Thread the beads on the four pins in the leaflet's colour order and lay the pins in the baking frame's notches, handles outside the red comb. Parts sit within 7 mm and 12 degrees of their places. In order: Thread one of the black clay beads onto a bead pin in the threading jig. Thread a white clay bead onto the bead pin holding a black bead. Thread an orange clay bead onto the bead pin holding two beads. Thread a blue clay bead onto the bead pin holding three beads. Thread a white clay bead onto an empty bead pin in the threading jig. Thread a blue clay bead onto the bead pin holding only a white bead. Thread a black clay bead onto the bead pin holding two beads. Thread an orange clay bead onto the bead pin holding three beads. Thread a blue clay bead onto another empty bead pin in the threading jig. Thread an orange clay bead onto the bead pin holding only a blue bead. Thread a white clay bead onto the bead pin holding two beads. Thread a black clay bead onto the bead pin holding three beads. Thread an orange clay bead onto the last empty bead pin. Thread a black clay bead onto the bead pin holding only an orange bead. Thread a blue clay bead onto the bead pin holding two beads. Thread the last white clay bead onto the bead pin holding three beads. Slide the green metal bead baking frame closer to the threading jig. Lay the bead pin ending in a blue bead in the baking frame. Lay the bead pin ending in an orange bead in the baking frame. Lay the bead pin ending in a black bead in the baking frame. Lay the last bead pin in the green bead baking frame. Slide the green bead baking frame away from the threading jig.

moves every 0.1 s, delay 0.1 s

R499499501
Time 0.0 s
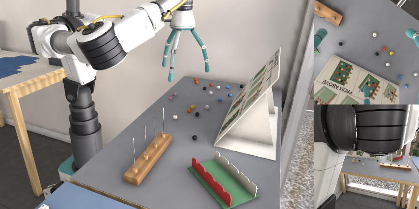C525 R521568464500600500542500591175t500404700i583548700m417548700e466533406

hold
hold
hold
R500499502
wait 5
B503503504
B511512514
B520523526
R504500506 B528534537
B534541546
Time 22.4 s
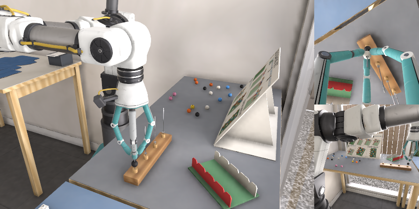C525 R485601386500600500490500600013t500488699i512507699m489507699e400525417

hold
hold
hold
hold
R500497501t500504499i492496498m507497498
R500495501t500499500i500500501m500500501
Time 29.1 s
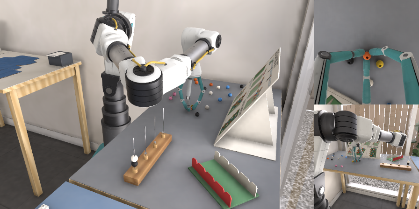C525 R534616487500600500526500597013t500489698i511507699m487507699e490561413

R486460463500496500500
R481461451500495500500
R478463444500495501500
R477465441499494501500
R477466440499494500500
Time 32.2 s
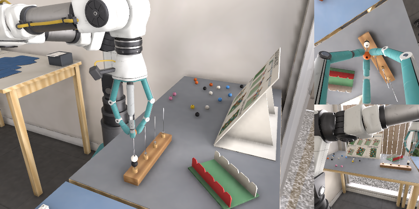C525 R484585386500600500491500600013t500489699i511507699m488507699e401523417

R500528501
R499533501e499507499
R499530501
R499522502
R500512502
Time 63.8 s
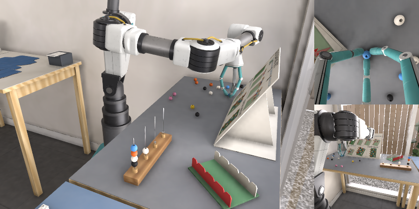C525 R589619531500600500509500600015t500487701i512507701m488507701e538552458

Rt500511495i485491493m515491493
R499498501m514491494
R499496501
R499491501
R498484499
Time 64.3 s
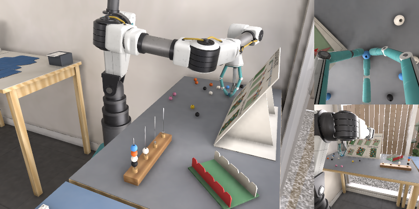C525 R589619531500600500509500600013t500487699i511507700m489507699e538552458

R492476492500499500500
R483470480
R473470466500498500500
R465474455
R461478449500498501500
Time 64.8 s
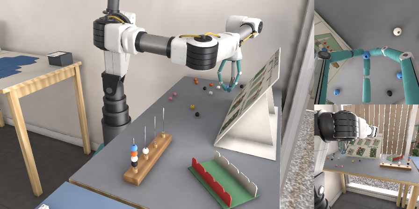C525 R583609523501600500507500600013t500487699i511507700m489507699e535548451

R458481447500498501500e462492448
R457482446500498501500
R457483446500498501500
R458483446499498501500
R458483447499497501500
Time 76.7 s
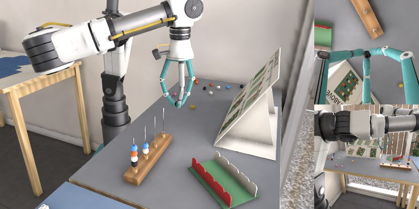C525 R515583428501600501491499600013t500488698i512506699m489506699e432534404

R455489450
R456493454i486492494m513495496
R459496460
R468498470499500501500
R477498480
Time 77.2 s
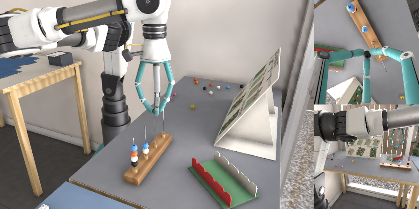C525 R497580407501600501491499600013t500488698i512506699m489507699e410527412

R487498489
R494499496499500500500
hold
hold
hold
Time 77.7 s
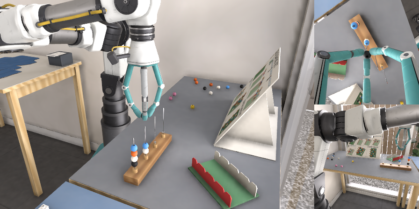C525 R491580401500600500491500600013t500488698i512506699m489507699e404525415

hold
hold
R500498501
hold
hold
R500498502
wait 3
R499505501
R500511501t500507498i485493494m513494495
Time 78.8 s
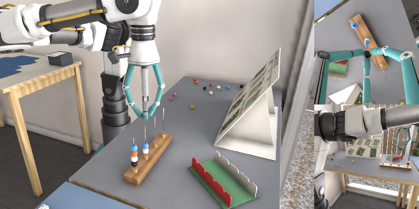C525 R491580401500600500491500600013t500488698i512506699m489507699e405525415

R500516501e499504500
R500518501
R499520501
R499522501
R499528501
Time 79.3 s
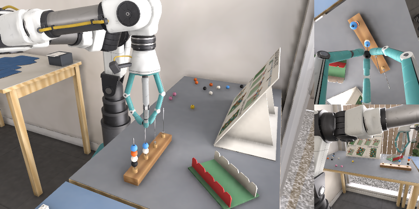C525 R492586401500600500491500600013t500487698i512507699m489506699e404526415

R499533501
R499530502
R499522502
R499512502
hold
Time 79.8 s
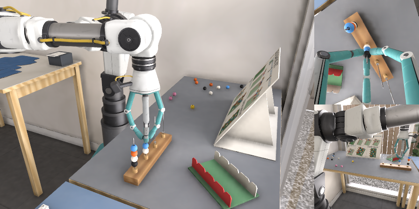C525 R492598401500600500491500600013t500487698i512507699m489506699e403526416

hold
hold
hold
R500498501t500504499i492496497m507497498
R500496501t500501500i500500501m500500501
R499490501t500499500i501500500m499501500e500504499
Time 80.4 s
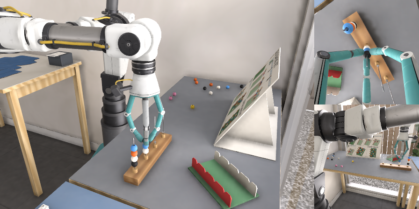C525 R492600401500600500491500600014t500487699i512507699m489507699e403526416

R499482501t500498500i501501500
R499467502t500498500i501501499m499501499
R501455505t500497500i502501500m498501500
R508452518i503501500m497502500
R515458534t500497500i503502500m496502500e520504489
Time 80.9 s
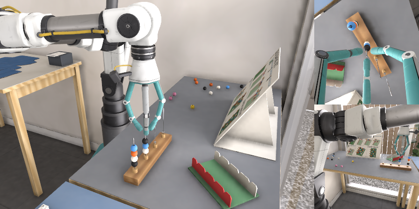C525 R492589402501600500491500600020t500483699i515508699m487508699e403526415

R523472550t500497500e528508485
R528485559
R530494564501500500500
R530498565
R530499566
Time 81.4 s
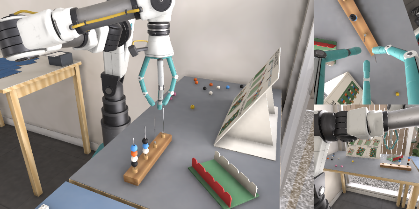C525 R502580423500600499491501600027t500480699i517510699m483510699e415529409

R530499566
R531500566m499500500
R531501566t500499500
R531503566e585528497
R531505566e585521505
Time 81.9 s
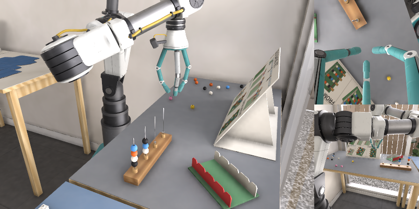C525 R516581450500600500491500600028t500479699i517510699m482510699e445540402

R530506566e579510510
R530508565e573499515
R530510565e566488518
R529512565501500500500e561480522
R529513564e559480526
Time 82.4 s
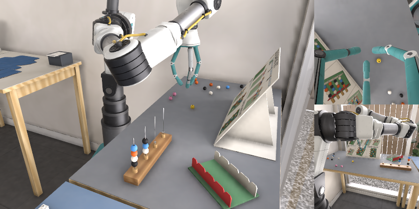C525 R529584476500600500491500600028t500479699i517510699m482510699e481544407

R529514564e559487530
R529514564e557486534
R529514564e555490538
R529514563e553494542
R529514564
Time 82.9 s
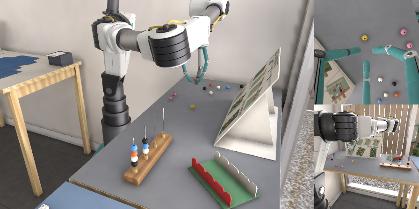C525 R542591503500600500491500600028t500479699i517510699m482510699e508536421

R530514564
R530514564
R529514564
R529515564
R529515564
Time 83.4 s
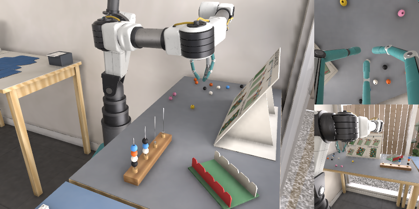C525 R554597529499600500491500600028t500479699i517510699m482510699e529537442

R530514564
R530514564
R529515563
R527517559
R523520552
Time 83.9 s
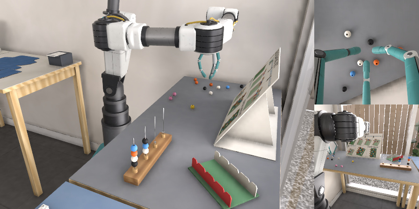C525 R567604555499600500491500600028t500479699i517510699m482510699e542539468

R516521536
R509519521
R504512510
hold
hold
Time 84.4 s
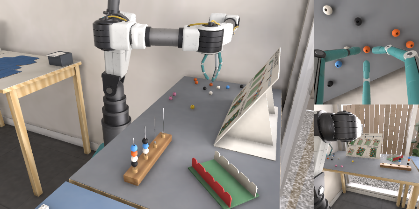C525 R573611567500600500491500600028t500479699i517510699m482510699e546543482

hold
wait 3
R499499500
hold
hold
hold
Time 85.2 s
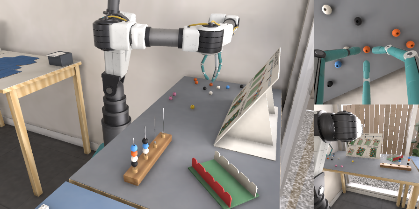C525 R573611567500600501491499600028t500479699i517510699m482510699e546543482

R498503501
R498508501
R499514501
R499517501499500500500
R500517501
R499514502
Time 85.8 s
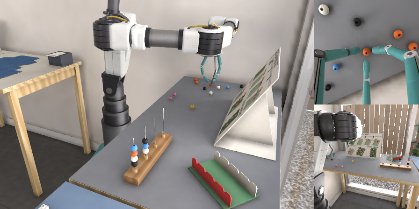C525 R573615567500600500491500600028t500479699i517510699m482510699e546545482

hold
R499503501
hold
hold
Rt500501500i498499500m502499500
Rt500503500i496497500m504498500
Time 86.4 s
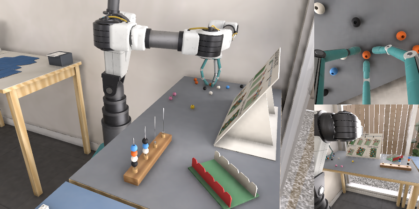C525 R573619567500600500491500600028t500479699i517510699m482510699e546547482

hold
Rt500503500i496498500m504498500
Rt500503500i496498500m503498500
Rt500503500i496498500m503498500
Rt500503501i496498500m504498500
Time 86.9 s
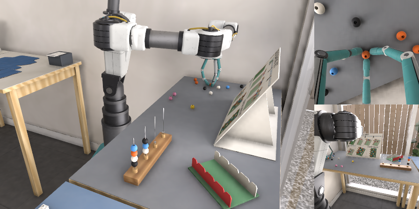C525 R573619567500600500491500600017t500483699i512507699m487507699e546547482

Rt500500501i498499499m502499499
Rt500504498i493496497m507496497
R499500501t500509496i488493495m511493495
Rt500510496i487492494m512493495
R499498501t500506498i492495497m508495497
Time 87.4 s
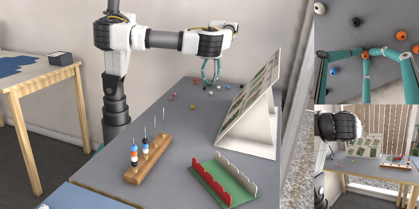C525 R573619567500600500491500600013t500485699i510506699m489506699e546547482

R499495501
R499488500
R497480496
R491473484
R484468470
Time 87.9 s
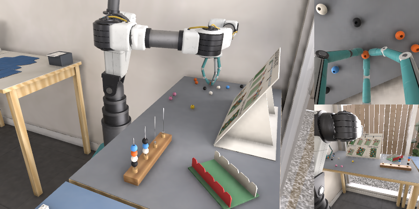C525 R573616567500600500491500600013t500485699i510506699m489506699e546546482

R477471456
R472475447
R470480442t500507498i492494497m508494497
R469481440t500508498i490493496m509493497e474491440
R469481439t500509497i489492495m510492496
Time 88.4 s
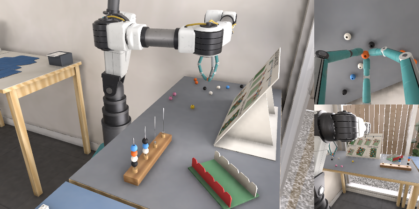C525 R564605549501600500491500600013t500485699i510506699m489506699e541541463

R469481440t500510497i488492495m511492496
R469482440
R469482440
R469482440i489492495
R468481440t500506498i493495497m507495497
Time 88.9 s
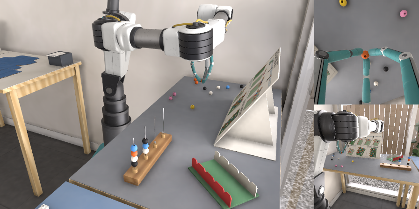C525 R551598523501600501491500600012t500485699i509505699m489506699e526538438

R469482440t500508498i492494497m508494497
R469482440t500507498i493495497m507495497
R469482440
R469481440
R468481440e429498463
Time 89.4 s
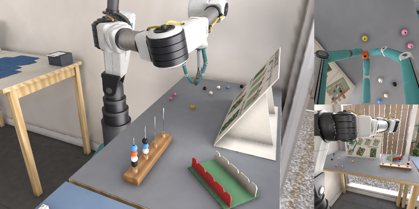C525 R539591497501600501491500600013t500485699i510505699m489506699e504536418

R468482440e424497467
R468483439
R469484439
R469486439
R469488439
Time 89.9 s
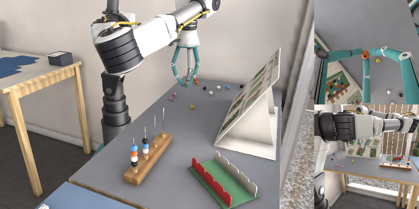C525 R526584471501600501491499600013t500485699i510505699m489506699e473536404

R468490439
R468492439
R468494438
R468496438
R468498438e437507511
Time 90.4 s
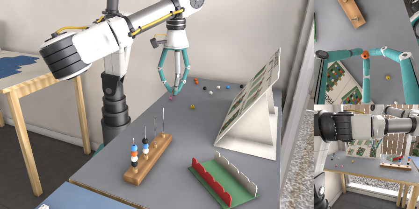C525 R513580445500600501491499600013t500485699i510505699m489506699e441538402

R467498438i494494497m506494497
R467499438e447500516
R468499438e451492517
R469499442e456482518
R472498447e460473519
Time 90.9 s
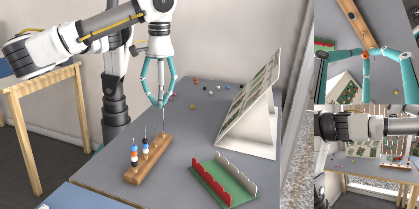C525 R500580419500600501491499600013t500484699i510505699m489505699e417539408

R478498459e471472516
R485497471e482475512
R492497485499500500500e490484507
R496498494
R498499499
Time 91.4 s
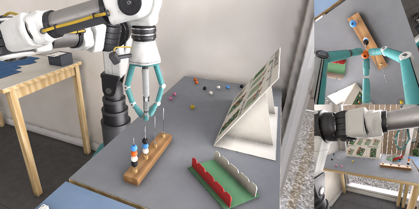C525 R492580402500600501491499600013t500484699i510505699m489505699e406530413

hold
hold
hold
R499503502
R499508503
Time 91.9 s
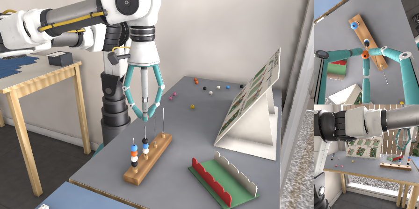C525 R491580401500600500491500600013t500484699i510505699m489505699e406529414

R498513503
R498516503
R498516503
R499517502
R500520502
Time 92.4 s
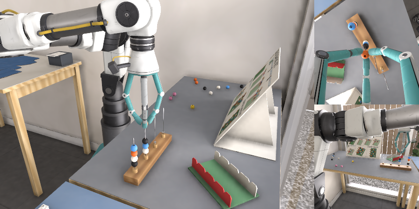C525 R491586402500600500491500600013t500484699i510505699m489505699e404529415

R500523501
R499521501
R499516501
R499509502e499504500
hold
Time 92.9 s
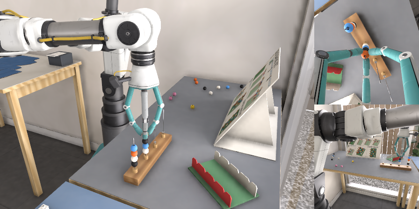C525 R491595402500600500491499600013t500484699i510505699m489505699e403528415

hold
R499499501
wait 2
R499498501t500504499i497498499m503497499
R499496501t500501500i500500501m500500501
R499490501t500499500i501500500m499500500
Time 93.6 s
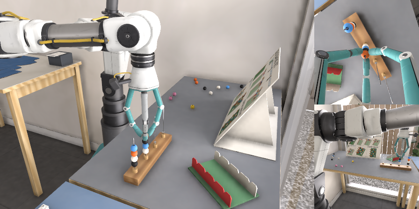C525 R491596402500600500491500600014t500484699i510505699m489506699e403529415

R500482501t500498500i501500500m499500500
R500468502t500498500i502501499m498501499
R503456506t500497500i502501500m498501500
R513455518500501500500i505503500m496503500e516490493
R526463531499502500500t500499500i505503500e526489488
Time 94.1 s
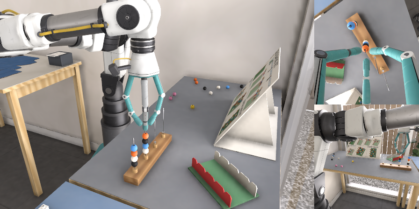C525 R491585403500600500491500600020t500480699i513507699m486507699e404528415

R537479544499503499500m497502500e535491485
R543492551499503499500
R545500554499503499500i500501500
R546504555499503499500
R546505555500503498500
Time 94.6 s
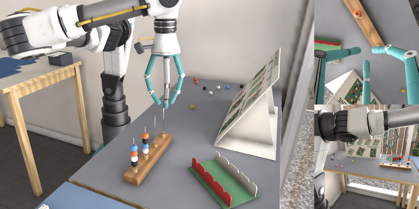C525 R508578420501600498495502600027t500480699i517510699m483510699e420527408

R546504555500503498500
R546504556499503498500
R546504556499503499500e586536498
R547504556499503499500e582523505
R546503555499503499500e573508509
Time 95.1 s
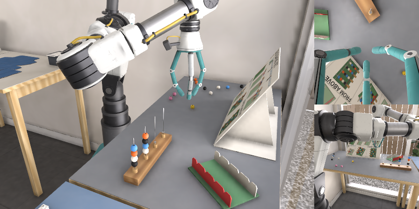C525 R527581443502600497500503600027t500480699i517510699m483510699e454544402

R546503555499503498500e568497514
R546504555499503498500e563488517
R546504556499503498500e560481520
R546504555499503498500e555474522
R545504555499503498500e553470526
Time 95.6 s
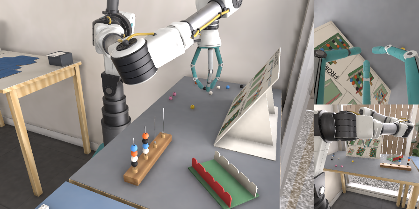C525 R547583465504600495504504600027t500480699i517510699m483510699e485543408

R545504554499503498500e551472529
R545504554499503498500e552481534
R546504554499503498500
R546504555499503498500
R546504555499503498500
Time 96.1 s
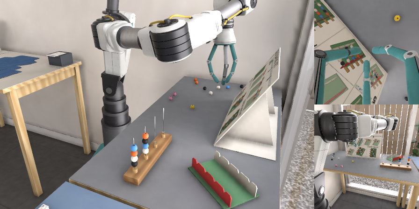C525 R567585487505600493509506599027t500480699i517510699m483510699e509533422

R546505555499503498500
R546504555499503497500
R545504555499503497500
R545504555499503497500
R546504555499503498500
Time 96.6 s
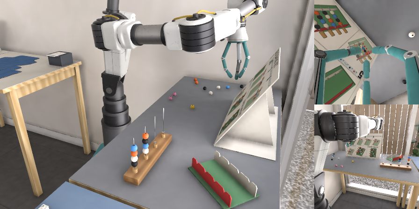C525 R587588509506599491513508599027t500480699i517510699m483510699e529532443

R546505554499503498500
R547506553499503498500
R548508550499504497500
R552513540499504497500
R554520526498504497500
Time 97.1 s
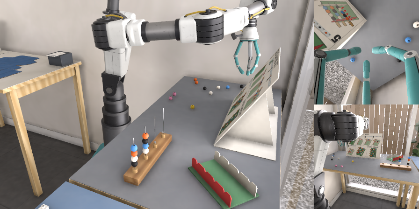C525 R607591531507599489518509598027t500480699i517510699m483510699e542531470

R551528500498504497500
R544533478498504497500
R533536463499504497500
R524536460499503497500
R515531469
